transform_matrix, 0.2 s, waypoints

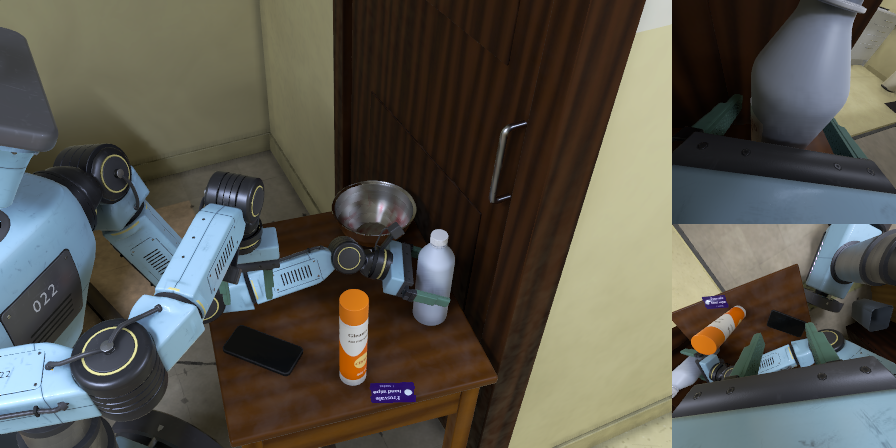R 303 214 968, -1 0 -100, -85 -53 0, 58. L 559 547 769, 88 33 -33, 35 -94 0, 110. Camera 727 -443 1818, -28 69 -67, 93 37 -1
right matrix: 0.525 -0.851 -0.005 0.303 -0.851 -0.525 0.000 0.214 -0.003 0.005 -1.000 0.968; gripper: 0.058
left matrix: 0.312 0.351 0.883 0.559 0.117 -0.937 0.330 0.547 0.943 0.000 -0.333 0.769; gripper: 0.110

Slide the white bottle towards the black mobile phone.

right matrix: 0.525 -0.851 -0.005 0.302 -0.851 -0.525 0.000 0.214 -0.003 0.004 -1.000 0.968
left matrix: 0.311 0.359 0.880 0.558 0.120 -0.933 0.338 0.547 0.943 0.000 -0.333 0.769; gripper: 0.070
